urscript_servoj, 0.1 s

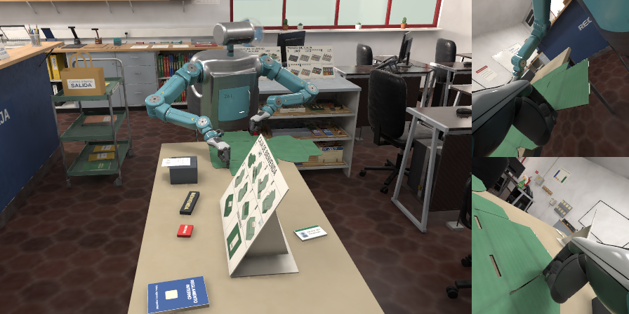R joints 62 59 -67 99 21 -39 60, 637 -313 12, 34 2 -94, 94 7 34, 0, tips 21 44 80, 17 49 125, 6 44 75. L joints 59 48 -82 136 40 -41 14, 333 15 6, 7 -27 -96, -23 93 -28, 0, tips 21 -44 81, 17 -51 125, 6 -44 75. Torso joints 206. Base. Camera 2019 -1055 715, -80 46 -39, 50 87 0
servoj([1.0808, 1.0296, -1.1663, 1.7251, 0.3620, -0.6743, 1.0444]) # right
rq_move(255) # right
set_thumb([0.021, 0.044, 0.080]) # right
set_index([0.017, 0.049, 0.125]) # right
set_middle([0.006, 0.044, 0.075]) # right
servoj([1.0279, 0.8311, -1.4385, 2.3676, 0.6972, -0.7082, 0.2470]) # left
rq_move(255) # left
set_thumb([0.021, -0.044, 0.081]) # left
set_index([0.017, -0.051, 0.125]) # left
set_middle([0.006, -0.044, 0.075]) # left
set_torso([0.206])
set_base([0.000, 0.000, 0.0000])

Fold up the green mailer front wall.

servoj([1.0515, 1.1154, -1.1710, 1.8101, 0.3909, -0.6409, 1.0262]) # right
set_thumb([0.021, 0.045, 0.080]) # right
set_index([0.016, 0.048, 0.125]) # right
servoj([1.0820, 0.9078, -1.4750, 2.3621, 0.8238, -0.6281, 0.1373]) # left
set_index([0.016, -0.053, 0.126]) # left
set_middle([0.007, -0.043, 0.075]) # left
